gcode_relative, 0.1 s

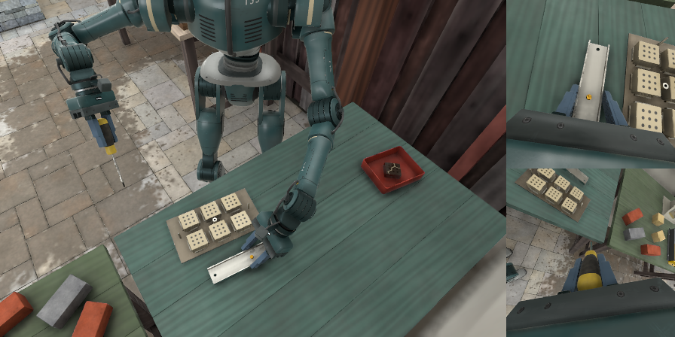R 448 -293 209, 55 26 -79, 82 -33 46, 27. L 657 100 20, 32 -53 -78, -86 -52 -1, 45. Base. Camera 964 131 837, -59 -5 -81, -8 100 0

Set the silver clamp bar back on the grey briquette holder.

T1 G91 G1 X0.0 Y0.0 Z0.0 A0.0 B0.0 C0.0 S0.0
T2 G91 G1 X-0.3 Y-2.6 Z5.0 A0.0 B0.0 C0.0 S34.6
